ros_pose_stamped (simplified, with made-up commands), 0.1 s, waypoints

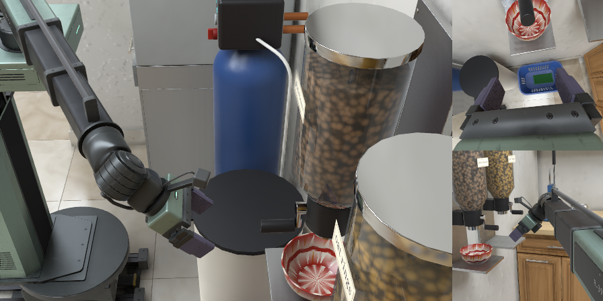R 519 -684 1109, 71 0 -71, 0 -100 0, 94. Base. Camera 535 -1331 1836, 3 76 -65, 100 -4 0
pose: {position: {x: 0.5191, y: -0.6840, z: 1.1087}, orientation: {x: 0.924, y: 0.001, z: 0.383, w: 0.000}}
gripper: {position: 0.0940}
base: {forward: 0.0000, left: 0.0000, turn_left: 0.000}

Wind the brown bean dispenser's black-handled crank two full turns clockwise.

pose: {position: {x: 0.5501, y: -0.6902, z: 1.1049}, orientation: {x: 0.924, y: -0.001, z: 0.381, w: 0.000}}
gripper: {position: 0.0540}
base: {forward: 0.0007, left: 0.0000, turn_left: 0.000}
